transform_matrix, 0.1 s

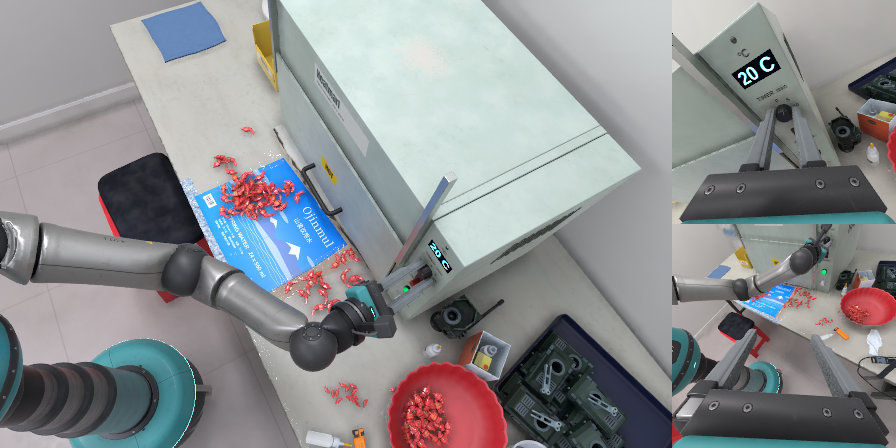R 403 -86 1162, -1 80 -60, 93 -21 -29, 80. L 628 377 1036, 61 76 -23, 65 -64 -40, 24. Camera 507 121 1699, -6 41 -91, 96 28 6
right matrix: 0.358 0.934 -0.010 0.403 0.559 -0.206 0.803 -0.086 0.748 -0.294 -0.595 1.162; gripper: 0.080
left matrix: 0.454 0.650 0.609 0.628 -0.098 -0.643 0.759 0.377 0.886 -0.405 -0.228 1.036; gripper: 0.024

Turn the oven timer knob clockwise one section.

right matrix: 0.358 0.934 -0.010 0.402 0.559 -0.206 0.803 -0.086 0.748 -0.293 -0.596 1.162
left matrix: 0.559 0.597 0.576 0.627 -0.196 -0.580 0.791 0.378 0.806 -0.555 -0.207 1.036; gripper: 0.000
